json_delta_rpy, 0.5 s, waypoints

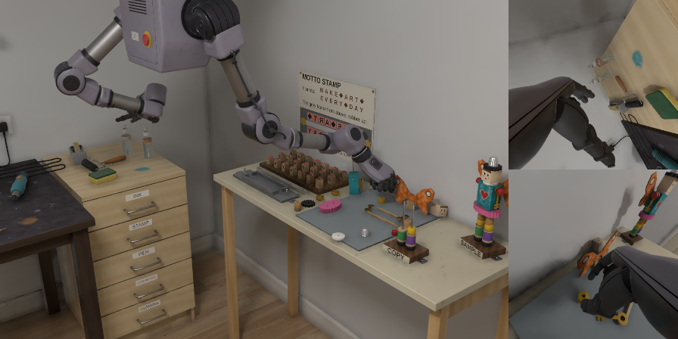R 571 -346 862, 29 17 -94, 34 -94 -7, 22, tips 15 21 124, 23 72 126, 5 44 74, -11 40 66, -27 38 59. L 23 484 1012, -69 59 -42, -71 -66 24, 96, tips 15 12 123, 26 -105 124, 5 -106 125, -16 -106 122, -40 -102 103. Base. Camera -752 -1592 1643, 51 78 -37, 83 -56 -3

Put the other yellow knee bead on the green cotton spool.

{"right": {"position": {"x": 1.7, "y": 4.2, "z": -41.6}, "rotation": {"roll": 0.0, "pitch": -0.6, "yaw": 0.4}, "thumb": {"thumb_x": -0.5, "thumb_y": -0.5, "thumb_z": 0.0}, "index": {"index_x": 0.2, "index_y": -0.7, "index_z": 0.0}, "middle": {"middle_x": 0.0, "middle_y": 0.0, "middle_z": 0.1}, "ring": {"ring_x": -0.1, "ring_y": 0.3, "ring_z": 0.4}, "little": {"little_x": -0.1, "little_y": 0.0, "little_z": 0.1}}, "left": {"position": {"x": -0.2, "y": -0.2, "z": -0.3}, "rotation": {"roll": -0.1, "pitch": 0.0, "yaw": 0.0}}}
